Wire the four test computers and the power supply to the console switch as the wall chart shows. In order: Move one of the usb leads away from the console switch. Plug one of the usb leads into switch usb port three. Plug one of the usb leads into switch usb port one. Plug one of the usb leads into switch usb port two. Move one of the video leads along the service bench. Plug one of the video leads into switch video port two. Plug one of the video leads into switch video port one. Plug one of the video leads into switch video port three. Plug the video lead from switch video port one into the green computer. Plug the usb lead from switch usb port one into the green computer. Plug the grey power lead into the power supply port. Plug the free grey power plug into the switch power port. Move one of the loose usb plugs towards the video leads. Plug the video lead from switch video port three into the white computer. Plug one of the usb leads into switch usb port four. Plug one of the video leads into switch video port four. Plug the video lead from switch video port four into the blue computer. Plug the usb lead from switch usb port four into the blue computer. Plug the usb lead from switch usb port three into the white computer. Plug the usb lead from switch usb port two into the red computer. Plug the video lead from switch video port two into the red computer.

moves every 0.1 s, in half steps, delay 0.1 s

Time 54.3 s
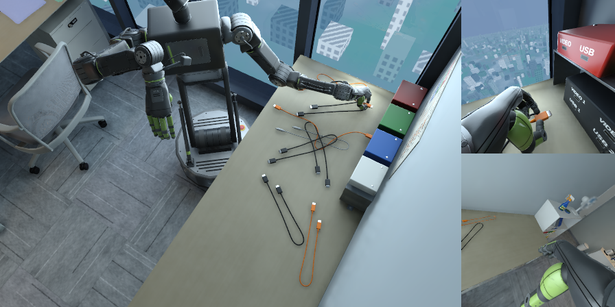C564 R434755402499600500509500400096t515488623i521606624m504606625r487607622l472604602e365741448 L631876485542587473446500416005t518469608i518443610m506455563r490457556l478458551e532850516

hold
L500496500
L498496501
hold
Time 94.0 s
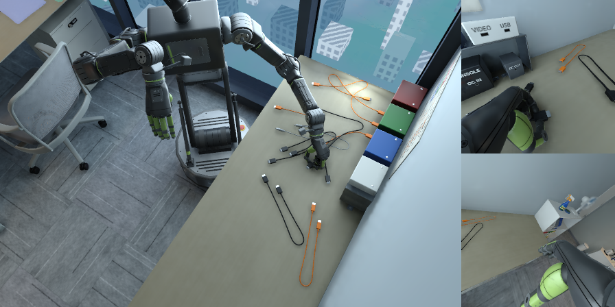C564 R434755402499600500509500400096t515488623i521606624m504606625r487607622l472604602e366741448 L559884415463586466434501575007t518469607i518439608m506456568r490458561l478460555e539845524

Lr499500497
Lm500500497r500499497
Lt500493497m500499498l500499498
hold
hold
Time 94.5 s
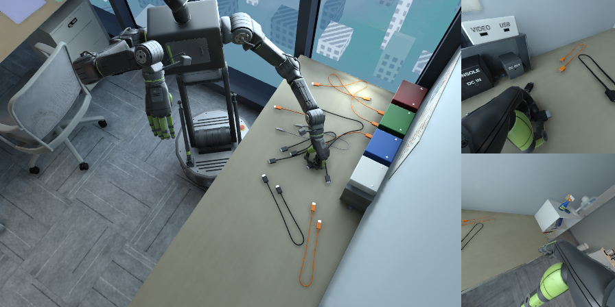C564 R433755402499600500509500400096t515488623i521606624m504606625r487607622l472604602e366740448 L559884415463587467434500575007t518469607i518439608m506456564r490457557l478458552e539845523

L498486504t500489495i502513494
L501466506501496502500t501482491i504518490
L518448522500480500500t501481489i504520488
L535446544500462500500m500500499
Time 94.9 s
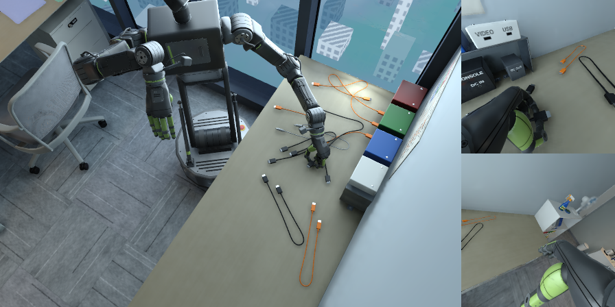C564 R434755402499600500509501400096t515488623i521606624m504606625r487607622l472604602e366741447 L560880416463586466432499573007t518469607i518439609m506455564r490457557l478458551e540844524

L551458563502448499500r499499499e471520533
L559474572502438499500e458528527
L564482576501432497500
L566484575501432497500
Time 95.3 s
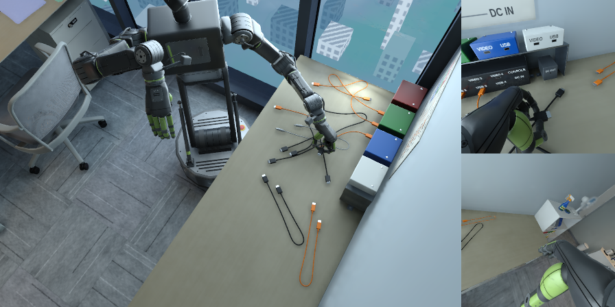C564 R433755402499600500509500400096t515488623i521606624m504606625r487607622l472604602e365740448 L573872429479587455408499540007t518469607i519439609m506455563r490457556l478458551e535848531

L566484575502432499500
L567484577502430499500
L567484577501430497500
L564484576501430497500e488508472
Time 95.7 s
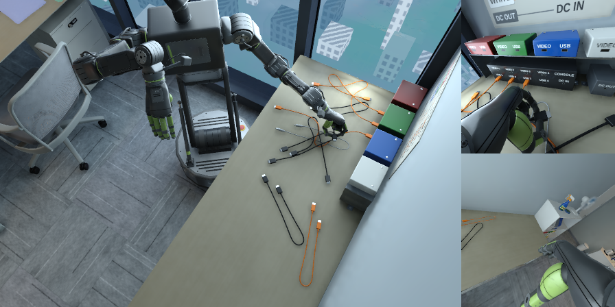C564 R434755402499600500509500400096t515488623i521606624m504606625r487607622l472604602e365740448 L589869444504587450400499490007t518469607i519439609m506455563r489457556l478458551e527852531

L566482575502430499500
L567482574503430498500
L571486572503432498500
L575490567502434499500
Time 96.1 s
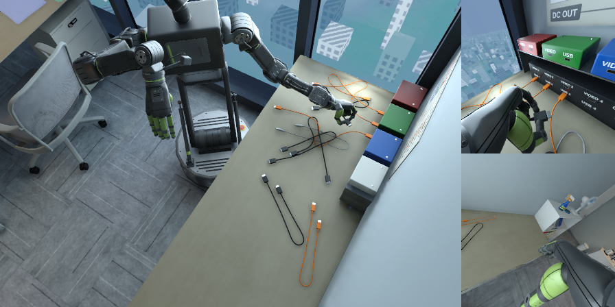C564 R434755402499600500509500400096t515488623i521606624m504606625r487607622l472604602e365740448 L604866461528587459418500443007t518469607i519439609m506455563r489457556l478458551e525854525

L571496549502444499500e536476451
L563504528502458499500
L544504511502476499500
L524504502502490499500
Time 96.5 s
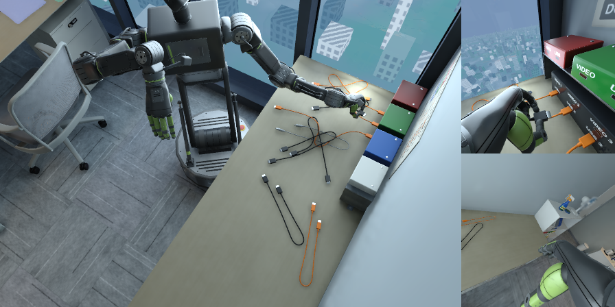C564 R434755402499600500509500400096t515488623i521606624m504606625r487607622l472604602e365740448 L620867470541587472444500417007t518469607i519439609m506455563r489457556l478458551e532849514

L509502499
L502498499
hold
hold
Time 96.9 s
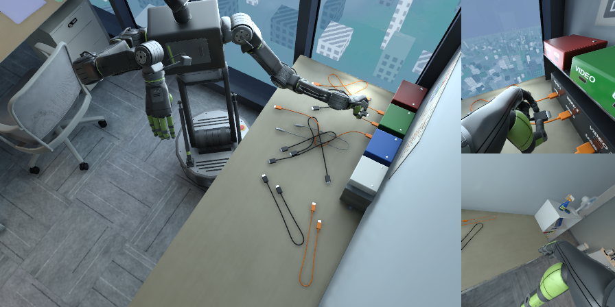C564 R433755402499600500509500400096t515488623i521606624m504606625r487607622l472604602e365740448 L622868469541587474446501416007t518469607i519439609m506455563r489457556l478458551e534848512

hold
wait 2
L512500493498492501500
L528502484498486501500
L534504480500484500500
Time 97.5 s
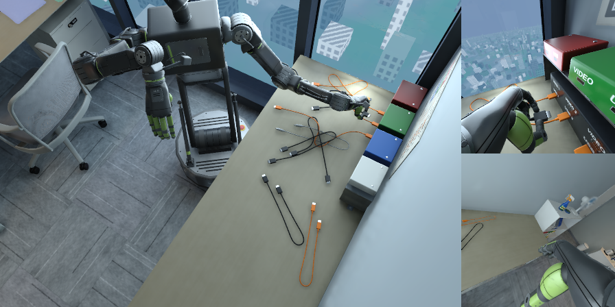C564 R433755402499600500509500400096t515488623i521606624m504606625r487607622l472604602e365740448 L624868468542587475449500414007t518469607i519439609m506455563r489457556l478458551e534847510

L533502481500486500500
L525500483
L519496489
L512496493
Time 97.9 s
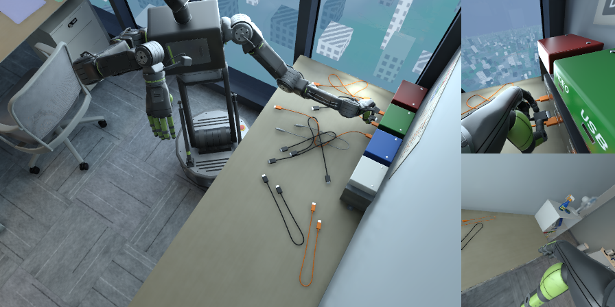C564 R434755402499600500509500400096t515488623i521606624m504606625r487607622l472604602e365740448 L631869464543587478456500410007t518469607i519439609m506455563r489457556l478458551e539840501

L507494496
L503496498
Lt502481489
hold
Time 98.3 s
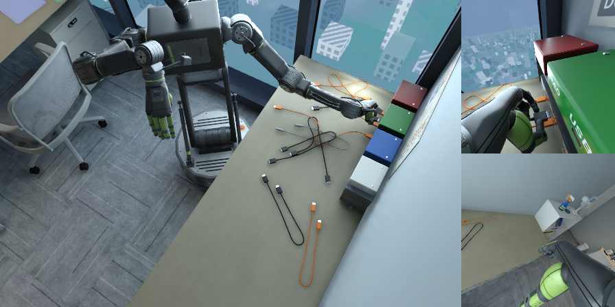C564 R434755402499600500509500400096t515488623i521606624m504606625r487607622l472604602e365740448 L633869463544587478456500410007t518469607i519439609m506455563r489457556l478458551e541838499

hold
hold
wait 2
L497496499500498500500
L499496498
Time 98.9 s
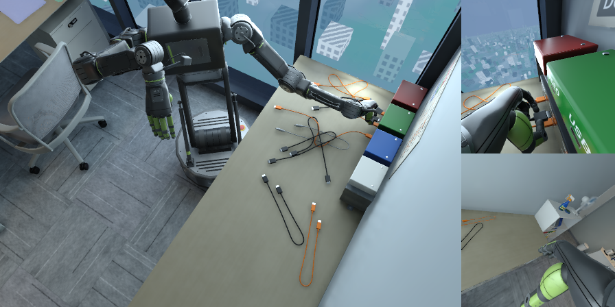C564 R434755402499600500509500400096t515488623i521606624m504606625r487607622l472604602e365740448 L633869463544587478456500410007t518469607i519439609m506455563r489457556l478458551e541838499

L501496497
L503496498
L504496500
L503496501
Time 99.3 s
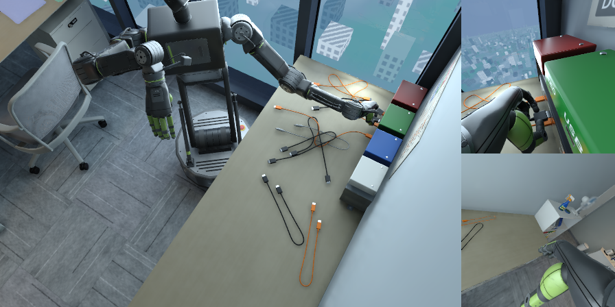C564 R434755402499600500509500400096t515488623i521606624m504606625r487607622l472604602e365740448 L634869462544587479457500410007t518469607i519439609m506455563r489457556l478458551e542837497

L502496499
hold
hold
hold
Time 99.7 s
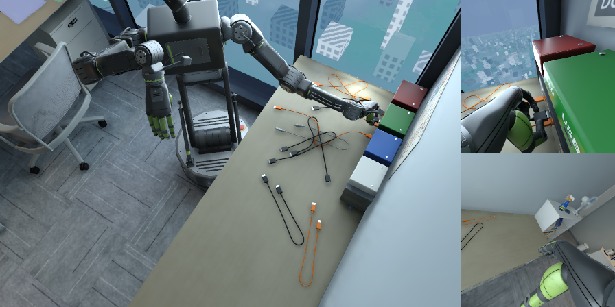C564 R434755402499600500509500400096t515488623i521606624m504606625r487607622l472604602e365740448 L634869462544587479457500410007t518469607i519439609m506455563r489457556l478458551e542836497

hold
L503496501t503478487i504522485
L504496500t504476486i505524483
L505494497t504476485i505524482
L507494496500498500500
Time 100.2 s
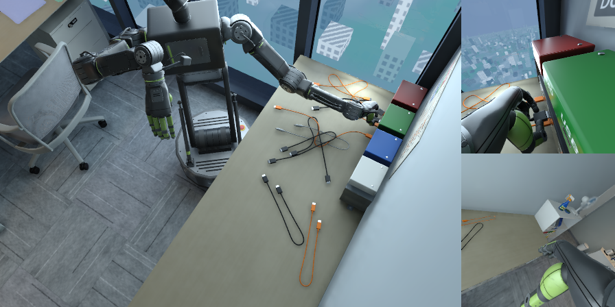C564 R433755402499600500509500400096t515488623i521606624m504606625r487607622l472604602e365740448 L634869461544587479457500410007t518469607i518439609m506455563r489457556l478458551e542836497

L510496494499496498500
L513496495499494498500
L516494493
L518494492
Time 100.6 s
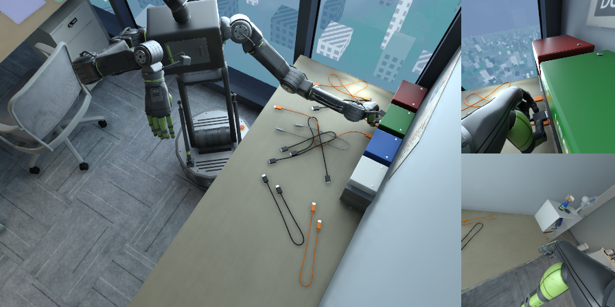C564 R433755402499600500509500400096t515488623i521606624m504606625r487607622l472604602e366740448 L635869461544588480460500409007t517469607i518439609m506455563r489457556l478458551e543834495

L516496493
L514496492499500498500
Lt505476485i506525482
L512496493
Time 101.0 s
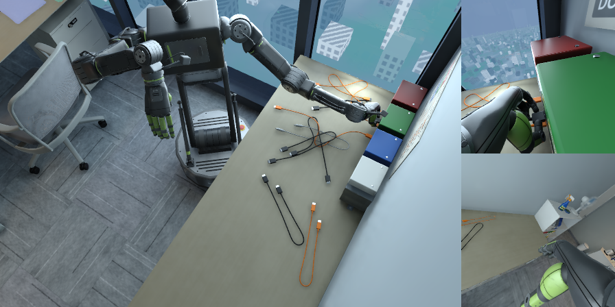C564 R433755403500600500510500400096t515488623i521606624m504606625r487607622l472604602e366740447 L637869460544587481460500408006t515468606i518438609m506455563r489457556l478458551e544831493

hold
hold
L505498497t505482490i504521487
L500498500t502494497i502508496
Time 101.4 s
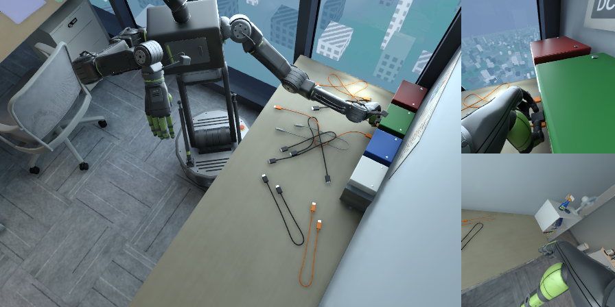C564 R433755402499600500510500400096t515488623i521606624m504606625r487607622l472604602e366740447 L637869460545587481460500408006t513468606i518438610m506455563r489457556l478458551e544831493

Lt500501500i500499500
Lt499504500i499497500
Lt499506501i498495500
L497494502t501512501i498490498m500501505r500502503l501502503
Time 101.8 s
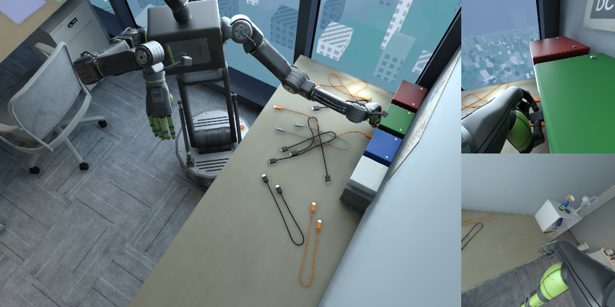C564 R434755402499600500509500400096t515488623i521606624m504606625r487607622l472604602e366740447 L637869459545587480460500408009t513470606i518436610m506455563r489457556l478458551e544832493

L492488507t503507501m500500506r500501503l500501503
L487480510t503503500i499496499m500499507r500501505l500501504
L480468514i500501500m500500506r500501503
L471460517t501499500i500502500m500501505r501503504l501502504
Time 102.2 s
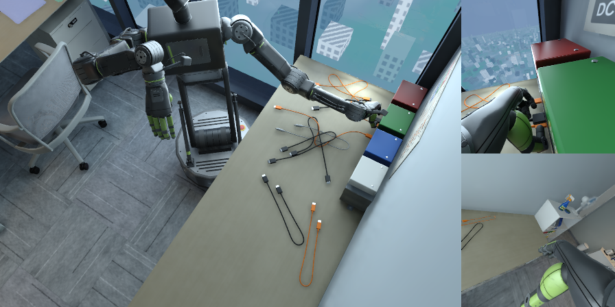C564 R433755402499600500509500400096t515488623i521606624m504606625r487607622l472604602e365740448 L636866460545587480460500408021t515478607i516427608m506455570r490458560l478459555e544833494

L461460516500504500500t501500500r501502504
L454466513500510500500m500500502r500500504l501501503
L446478504500520500500r500500502
L442488493500530500500r500500502e474538546
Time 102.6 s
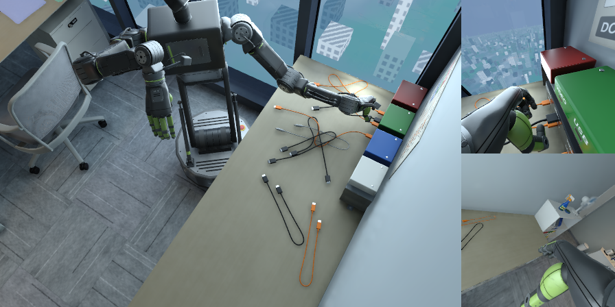C564 R434755402499600500509500400096t515488623i521606624m504606625r487607622l472604602e365740448 L627859463544587478455500411020t516477607i517429608m506456574r490460565l479461559e540839500

L434496483500540500500r500500501l500500501
L427498478500548500500
L417502475500556500500
L412504469498562501500
